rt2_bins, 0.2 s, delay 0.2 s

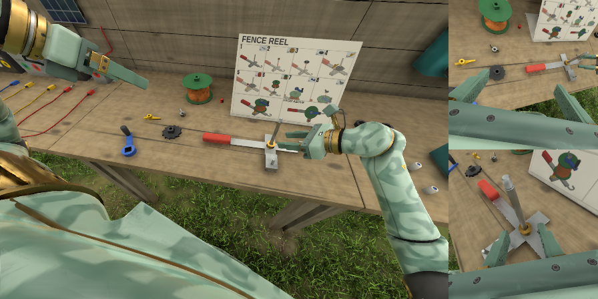R 541 5 72, 17 80 -58, 98 -20 0, 48. L 343 377 283, 64 -18 -74, -11 -98 15, 110. Base. Camera 161 35 453, 53 28 -80, 47 -88 0

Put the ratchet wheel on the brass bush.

0 128 128 129 128 128 128 144 128 128 128 128 128 128 0 128 128 128
